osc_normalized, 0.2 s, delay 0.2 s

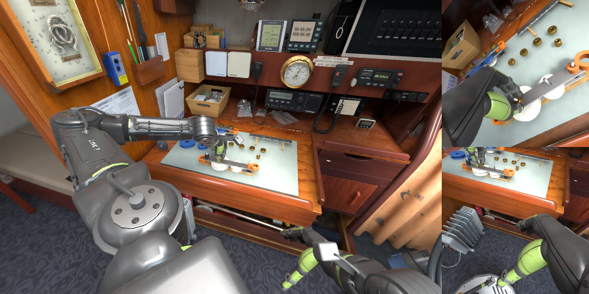R 281 141 64, -42 30 -86, 73 67 -12, 96, tips 15 -12 123, 21 106 124, 4 106 125, -13 107 122, -28 104 102. L 330 533 53, 0 0 -100, -74 -67 0, 7, tips 14 -37 125, 24 -59 125, 6 -59 125, -10 -43 56, -22 -42 51. Base. Head 59 38. Camera 64 78 530, 40 67 -62, 86 -51 0

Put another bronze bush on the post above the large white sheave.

[0.000, 0.000, 0.000, 0.000, 0.000, 0.000, -1.00, 0.000, 0.000, 0.000, 0.000, 0.000, 0.000, 0.000, 0.000, 0.000, 0.000, 0.000, 0.000, 0.000, 0.000, 0.000, 0.000, 0.000, 0.000, 0.000, 0.000, 0.000, 1.00, 0.008, 0.044, 0.010, 0.006, -0.021, 0.010, 0.000, -0.020, 0.009, 0.000, 0.000, 0.000, 0.000, 0.000, 0.000, 0.000, 0.000, 0.000, 0.000, 0.000]
